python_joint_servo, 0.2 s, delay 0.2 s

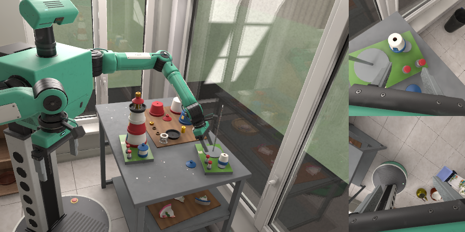R joints 142 73 -120 125 -67 98 -130, 413 -359 427, 0 0 -100, 0 -100 0, 110. L joints 86 55 -111 92 -120 42 51, 706 365 125, 54 -4 -84, -7 -100 1, 64. Torso joints 712. Base. Camera 874 -805 945, -27 83 -50, 93 36 11
right.servo_j([2.486, 1.269, -2.100, 2.182, -1.164, 1.718, -2.268])
right.gripper.move(0.110)
left.servo_j([1.510, 0.964, -1.932, 1.613, -2.097, 0.726, 0.886])
left.gripper.move(0.064)
torso.move(0.712)
base.move(0.000, 0.000, 0.000)

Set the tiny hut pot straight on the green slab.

left.servo_j([1.458, 0.859, -1.877, 1.463, -2.205, 0.845, 1.186])
